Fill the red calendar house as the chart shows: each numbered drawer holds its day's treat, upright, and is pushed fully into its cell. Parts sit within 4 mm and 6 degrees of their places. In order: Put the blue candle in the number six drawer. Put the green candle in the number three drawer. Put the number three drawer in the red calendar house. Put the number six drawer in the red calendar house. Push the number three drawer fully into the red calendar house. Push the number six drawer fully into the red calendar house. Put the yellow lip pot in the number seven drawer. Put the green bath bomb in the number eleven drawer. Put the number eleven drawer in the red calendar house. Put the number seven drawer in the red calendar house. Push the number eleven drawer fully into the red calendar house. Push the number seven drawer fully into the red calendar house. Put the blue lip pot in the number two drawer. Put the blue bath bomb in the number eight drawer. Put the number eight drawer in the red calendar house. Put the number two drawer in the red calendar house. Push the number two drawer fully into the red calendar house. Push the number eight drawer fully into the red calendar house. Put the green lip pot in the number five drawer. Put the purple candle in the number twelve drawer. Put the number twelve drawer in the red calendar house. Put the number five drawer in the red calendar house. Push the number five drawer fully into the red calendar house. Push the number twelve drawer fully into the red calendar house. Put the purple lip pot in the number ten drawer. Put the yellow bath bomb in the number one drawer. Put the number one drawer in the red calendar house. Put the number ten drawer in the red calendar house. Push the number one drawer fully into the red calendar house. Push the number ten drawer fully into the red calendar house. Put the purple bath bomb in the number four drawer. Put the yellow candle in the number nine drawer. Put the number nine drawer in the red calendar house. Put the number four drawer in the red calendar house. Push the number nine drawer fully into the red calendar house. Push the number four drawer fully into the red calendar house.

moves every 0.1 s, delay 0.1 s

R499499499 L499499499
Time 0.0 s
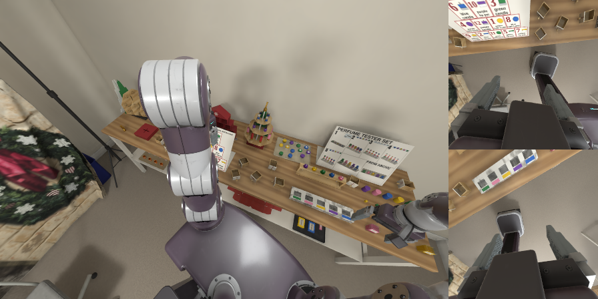C554 R632650276500600500575500434094e590545247 L482625361500600501575501434094e486533300 E541553

E490501
E465503
E431506
E400509
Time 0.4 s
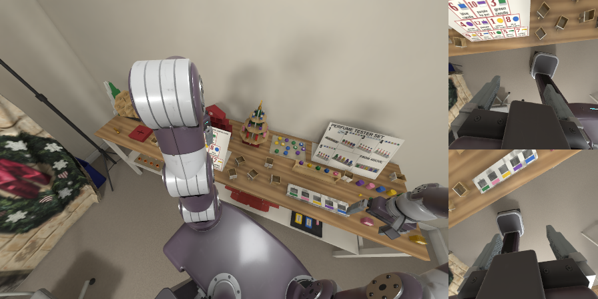C554 R629650285500600500579500439094e589544253 L473625359500600501580501440094e481533299 E537554

E382510
E381510
E399509
E432506
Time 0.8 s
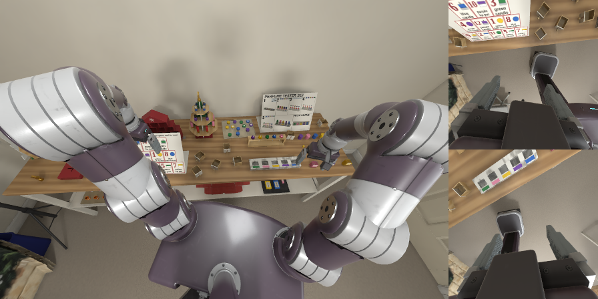C556 R592649337500600500598500482094e571544291 L419624332499600500599501483094e454533283 E510556

hold
hold
hold
hold
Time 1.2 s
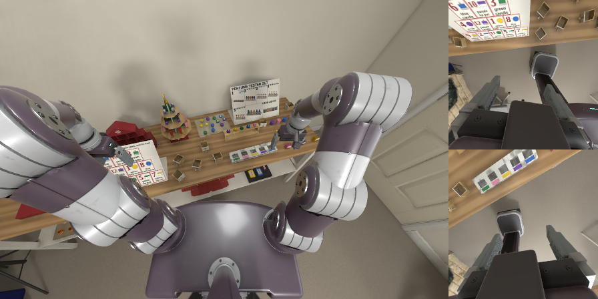C557 R573649351500600500600500499094e560544302 L403624316499600500600501500094e446532274 E500557

hold
hold
L510511495
L520522490
L524527488
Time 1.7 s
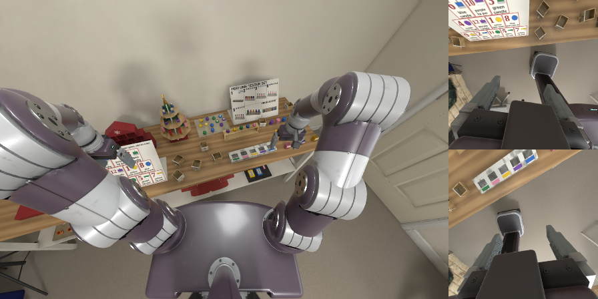C557 R573649351500600500600500500094e560544302 L404626316499600500600501501094e447532273 E500557

L522523489
L514514492
L505505496
hold
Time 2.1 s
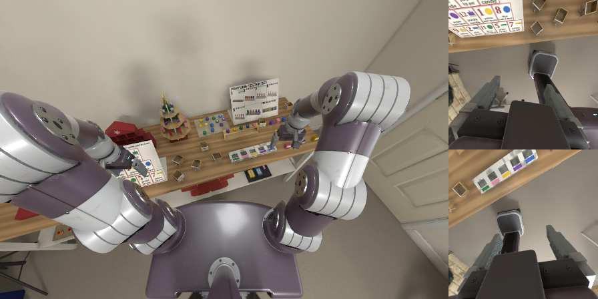C557 R572649351500600500600500500094e560544302 L413635312499600500600501501094e448532273 E500557

hold
hold
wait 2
L501498498
hold
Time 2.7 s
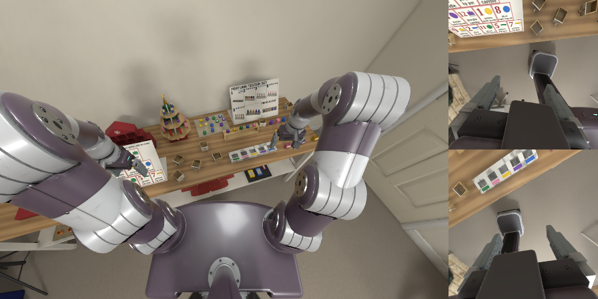C557 R572649351500600500600500500094e560544302 L413635312499600500600501500094e448532273 E500557

L500499499
hold
hold
B503500502
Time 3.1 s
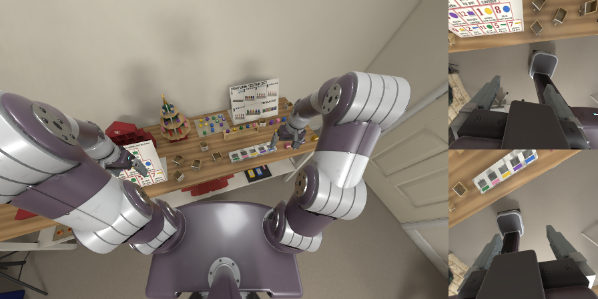C557 R572649351500600500600500500094e560544302 L413635312499600500600501500094e448532272 E500557

B510499506
B521497513
R501501503 B533496520
B543495526
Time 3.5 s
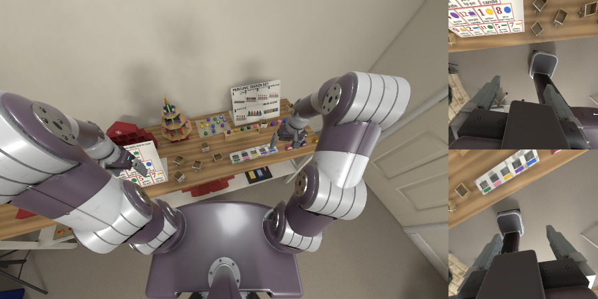C557 R573649352500600500600500500094e560544305 L413635312499600501600501500094e449532275 E500557

B552494531
B558493534
B562493537
B564494539
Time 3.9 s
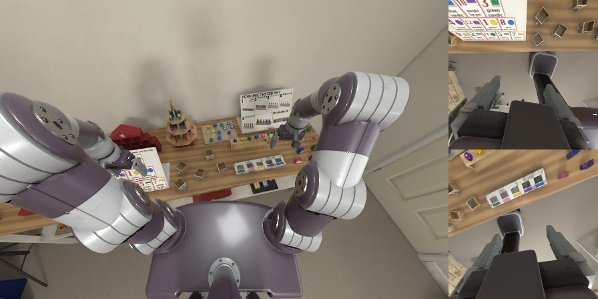C557 R573649352500600500600500500094e560544303 L413635312499600500600501500094e448532273 E500557

B563494538
B562494537
B557494534
B550494530
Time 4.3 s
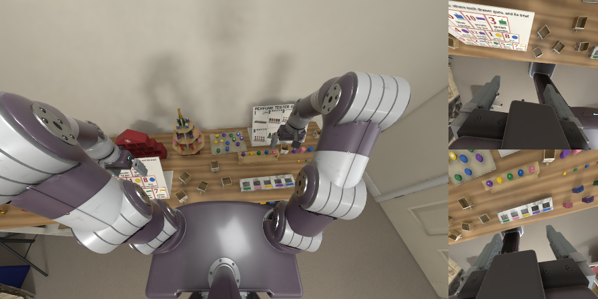C557 R573649351500600500600500500094e560544302 L413635311499600500600501501094e448532272 E500557

B541495525
B532496519
B520498512
B509499506
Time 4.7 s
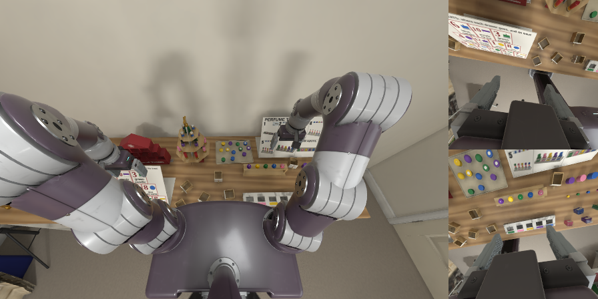C558 R573650350500600499600500500094e559543300 L413635310499600500600501500094e448532270 E500557

hold
hold
hold
hold
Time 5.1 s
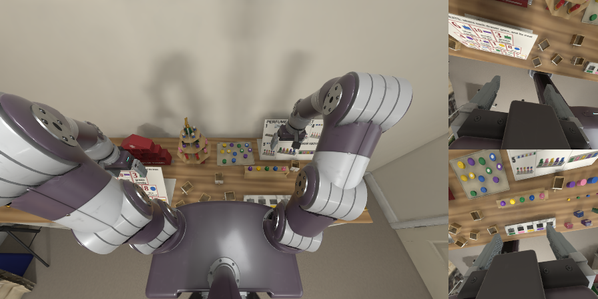C557 R573649351500600500600500500094e560543302 L413635311499600500600501501094e449532272 E500557

hold
R491513506500499500460
R481526509500498500460
R474536513500497500461
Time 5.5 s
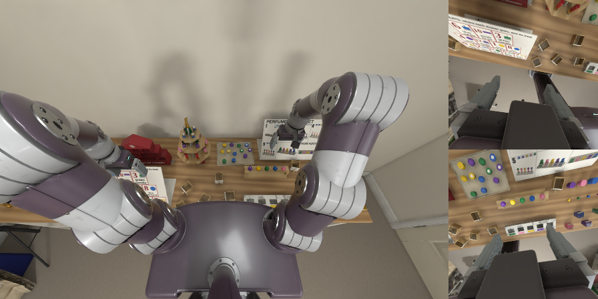C557 R571651352500600500600500500082e559545304 L413635312499600500600501500094e448532272 E500557

R470541516500496500500
R469544517501495500500
R469545517501495501500
R469545517501496501500
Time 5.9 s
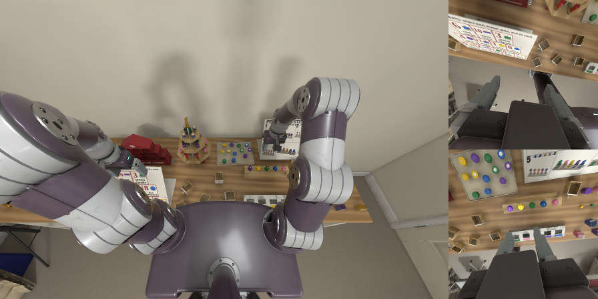C557 R560668359500600499600500506043e555555317 L413635312499600500600501500094e448532272 E500557

R468544517501496500500
R468543517501496500500
R468544517501496501500
R469545517501496501500
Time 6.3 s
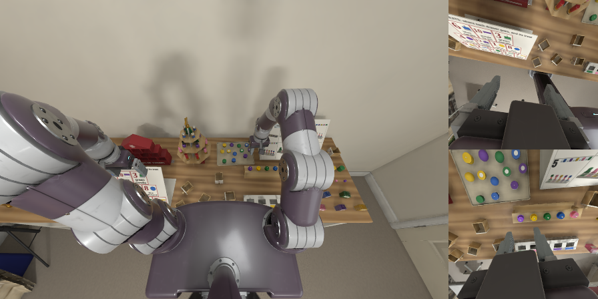C557 R547687366501600499599499511043e547570329 L413635311499600500600501500094e448532272 E500557

R469544518502496501500
R469544518502496501500
R469544518501495500500
R469544517501495500500
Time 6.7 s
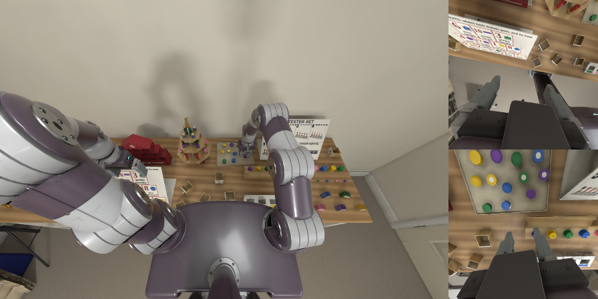C557 R534706374500600499599500517043e539589337 L413635311499600500600501500094e449532272 E500557

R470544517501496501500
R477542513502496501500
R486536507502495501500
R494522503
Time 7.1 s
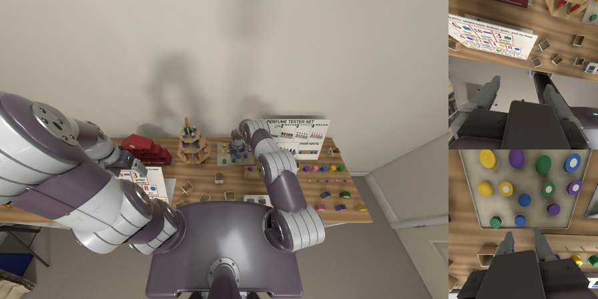C557 R523722380500600498597500523043e532611340 L413635311499600500600501500094e449532272 E500557

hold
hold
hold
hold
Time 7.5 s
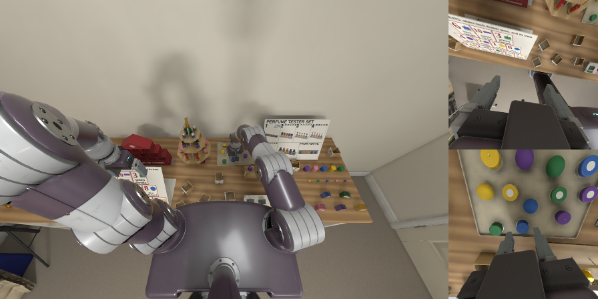C557 R520730382500600500597500526043e531617340 L413635311499600500600501501094e449532272 E500557

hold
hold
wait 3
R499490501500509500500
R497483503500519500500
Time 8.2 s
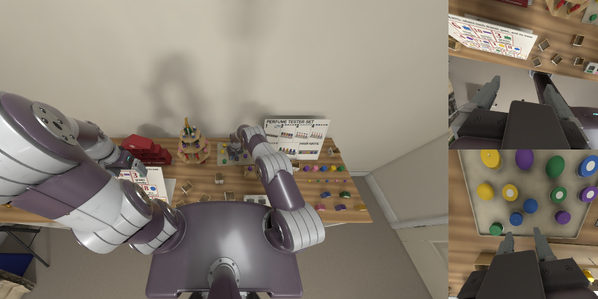C557 R520730382500600500597500526043e531617340 L413635311499600500600501500094e449532272 E500557

R493486508500526500500
R490497512500528500500
R491508510500525500500
R495515506500520500500 L501499499
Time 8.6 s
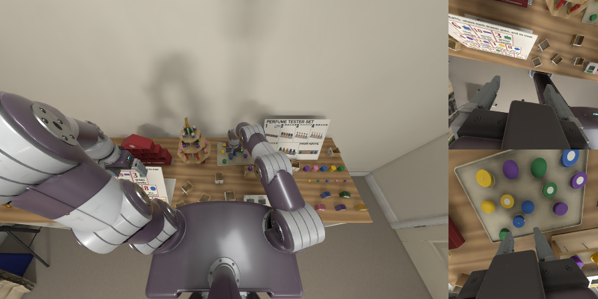C557 R518726385500600500600500493043e529616340 L413635311499600500600501500094e449532272 E500557

R498512502500511500500
hold
hold
R501499499501500500500
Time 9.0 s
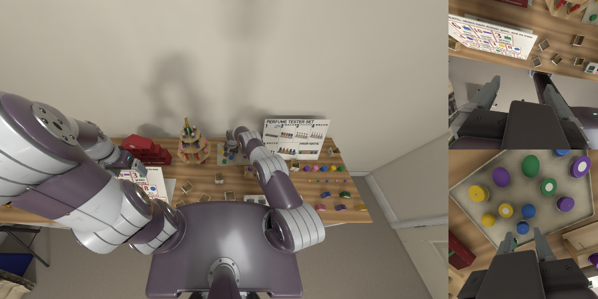C557 R516730387500600499597499474043e529623339 L413635311499600500600501500094e449532272 E500557

hold
hold
R500505500500500501500
R500512500
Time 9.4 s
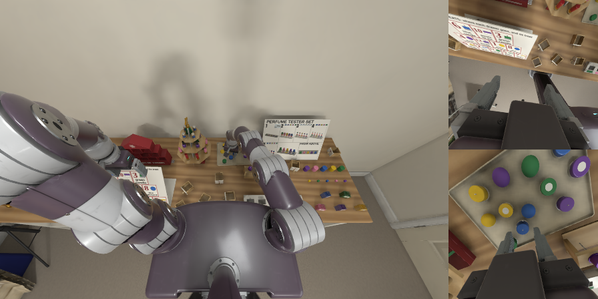C557 R516730387501600500597500474043e529623339 L413635311499600500600501501094e449532272 E500557

R500515500
R500513500
R500508500
hold
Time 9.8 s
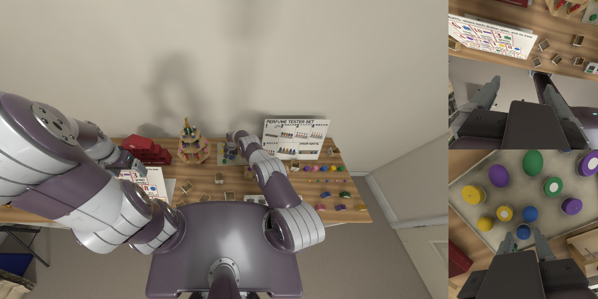C557 R516736387500600500597500474043e529631338 L413635311499600500600501500094e449532272 E500557

hold
R501498499501500500460
R501499498500500500460
R501499498500500500468
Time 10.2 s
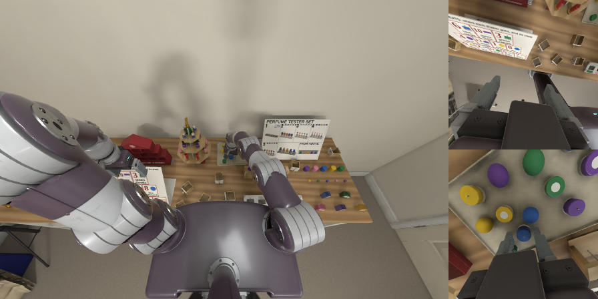C557 R516737387500600500597500474032e529631338 L413635311499600500600501500094e449532272 E500557

hold
hold
hold
R501484499 L511510506500501500460
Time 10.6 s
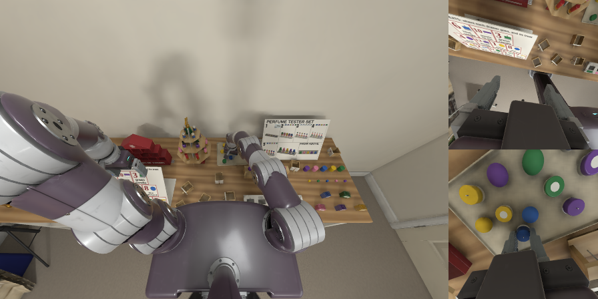C557 R516737387500600500597500474028e529631338 L413635311499600500600501500094e449532272 E500557

R503469499 L523521514500502500460
R516462496 L531529521500502500460
R531467491 L535532523500502500488
R544470488499500500500 L538534525500503500500
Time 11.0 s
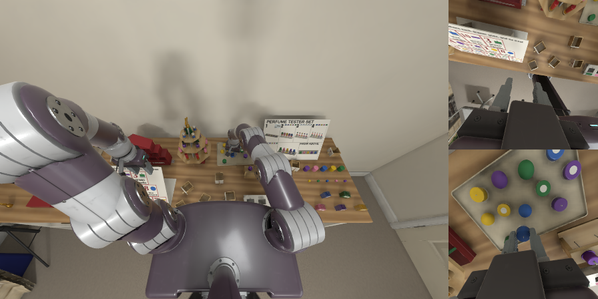C557 R520725386500600501597501474028e530619340 L422645318499600500600501498043e447534278 E500557

R550474486 L538534525501503500500
R553476485 L538535525502503499500
R553476484 L538535525502503499500
R553477482 L537535525501503499500
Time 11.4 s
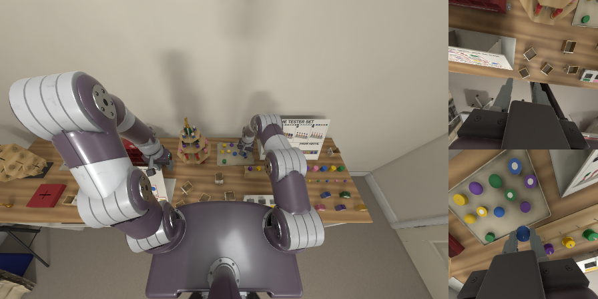C557 R539715381499600501597501474028e541602340 L437660329499600499600501494043e446540295 E500557

R552479479 L537535525501503499500
R549484473 L537535525501503499500
R547487468 L537535525501503499500
R540492467 L537535526
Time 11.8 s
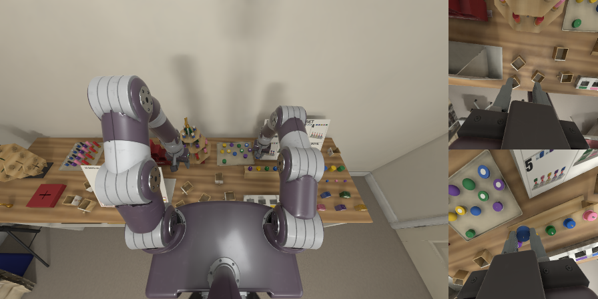C557 R560708372499600501597501474028e555590337 L452675340499600499599501490043e453551312 E500557

R531496470 L537535526501503499500
R517498481 L536535526501503499500
R506499491 L536536526501503499500
L536536526501503499500
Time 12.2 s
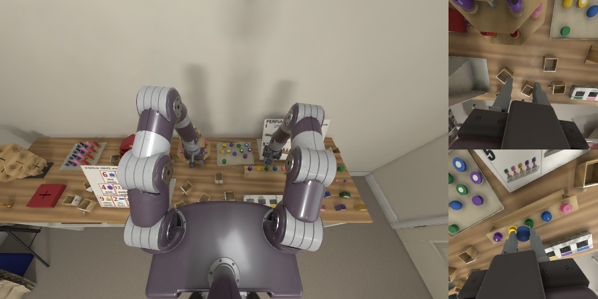C557 R570706362499600500597501474028e564585334 L467689352499600499599501486043e463565326 E500557

R499499499 L536536526501503499500
L536535526501503499500
L536535526501503500500
L536535526501503500500
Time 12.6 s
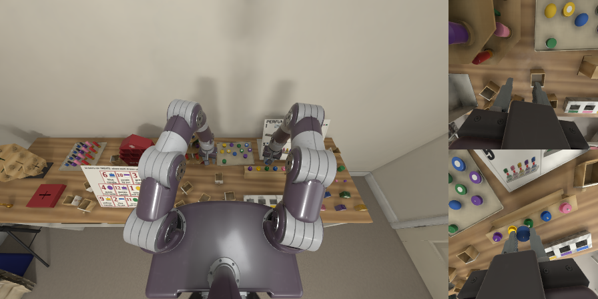C557 R570706362500600500597500474028e564585333 L482705363499600499598501482043e474582333 E500557

L536535526502503499500
L536535526502503499500
L534536524501503499500
L526535518501503499500
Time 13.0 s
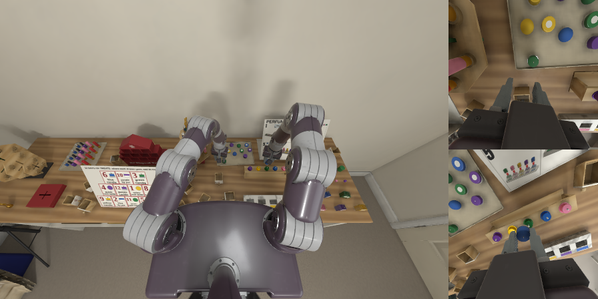C557 R570706362500600500597500474028e564585333 L497720374499600499598501478043e483602337 E500557

L517533512501504499500
L507521505
hold
hold
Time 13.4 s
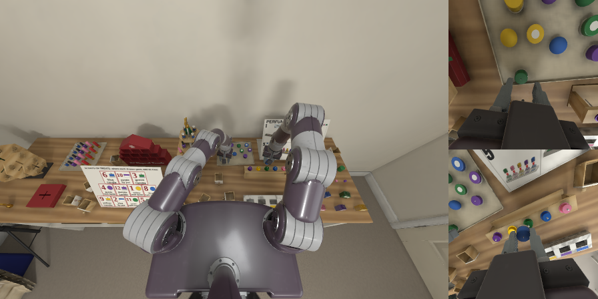C558 R570706362500600500597500474028e564585333 L503731378499600499597501474043e486621336 E500557

hold
hold
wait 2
L499499500
R498498499
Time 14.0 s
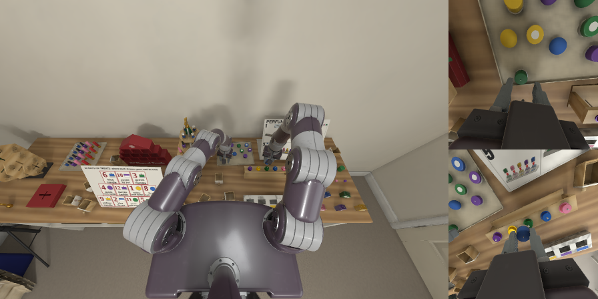C557 R570706362500600500597500474028e564585333 L503731379499600500597501474043e486620336 E500557

hold
hold
hold
L497505503500500499500
L495511506
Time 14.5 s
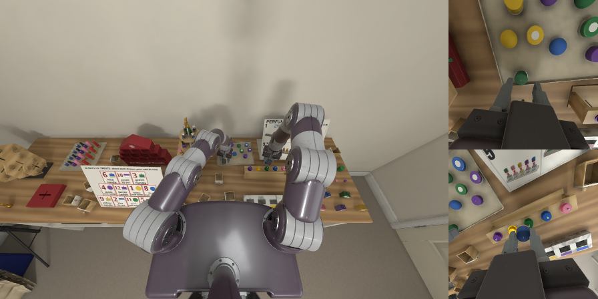C557 R570706362500600500597500474028e563584333 L503731379499600500597501474043e486621336 E500557

L496514504
L498513502
L499508500
hold
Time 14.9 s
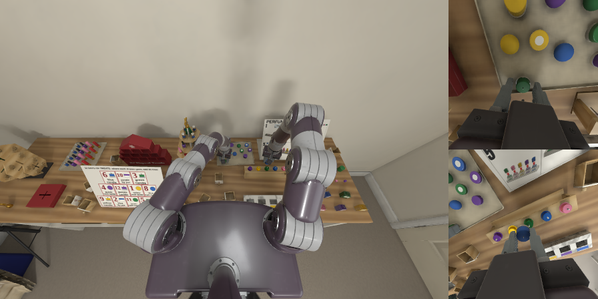C558 R570706362500600500597500474028e564584333 L502736381500600499597500474043e485629335 E500557

L499499499
L499499499501500500460
L499499499501500500460
L499499499500500500462
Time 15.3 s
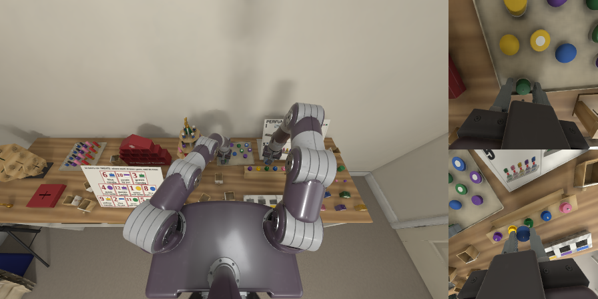C557 R570706362500600500597500474028e563584333 L502737381500600500597500474038e484630335 E500557

hold
hold
hold
R502494487 L499484498
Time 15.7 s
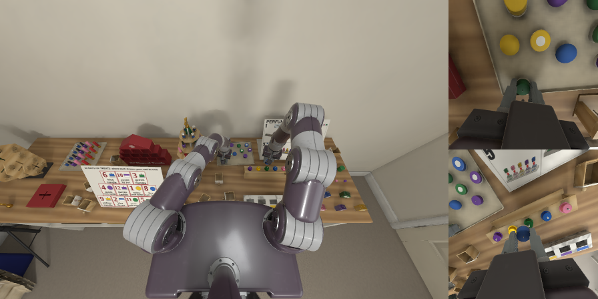C557 R570706362500600500597500474028e563584333 L502737381500600500597500474028e484630335 E500557

R506489475 L499468498500501499500
R509484464 L496454495500505499500
R510483460 L492450491499509499500
R509484463 L489446489498512498500
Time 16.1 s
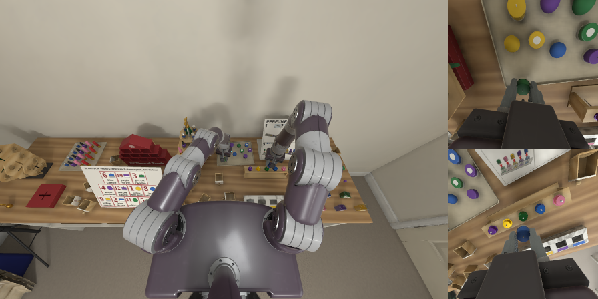C558 R572703353500600501597500474028e566579329 L501727380501600501596499472028e485616337 E500557

R506487471 L488446487497513498500
R503492483 L487446488497514498500
L486447487497515498500
L487446487498515498500
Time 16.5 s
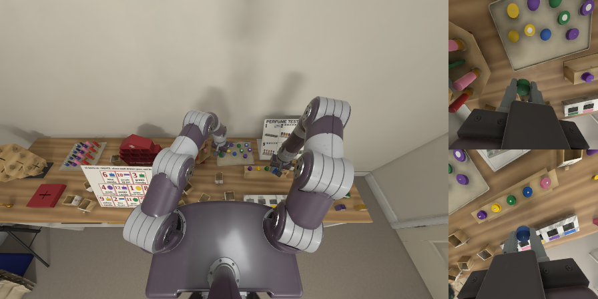C557 R575697342500600500597500474028e569572324 L497705376504600499589496455028e481593336 E500557

L487446487498515498500
L487445487498515498500
L487447486497514498500
L488453488497513499500
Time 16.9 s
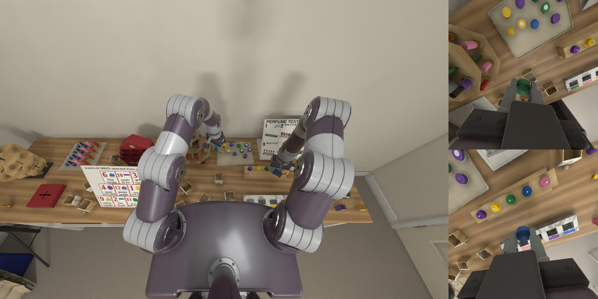C557 R575697342500600500597500474028e569572324 L492683371507600496577492437028e475573329 E500557

L490462490498511499500
L494477494
hold
L499498499
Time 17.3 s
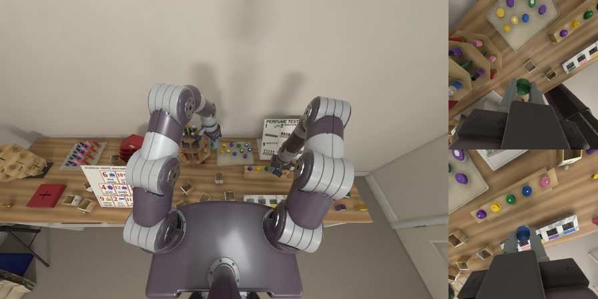C557 R575697342500600500597500474028e569572324 L488667368507599493567490427028e472562323 E500557

hold
hold
R499499498 B499503500
B498508500
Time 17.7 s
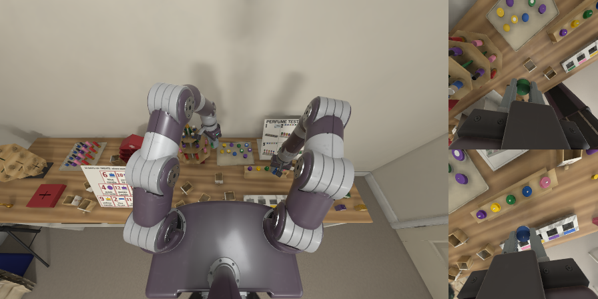C557 R575697342500600500597500474028e569572324 L488667368507599492567490427028e471562323 E500557

B497513500
B495519500
B494525500
B492531500
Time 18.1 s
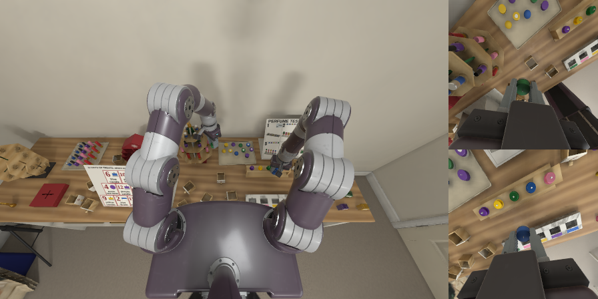C557 R575698342500600500597500474028e568572323 L488667368507599492567490427028e470562323 E500557

B491535500
B490540500
B489545500
B487551500
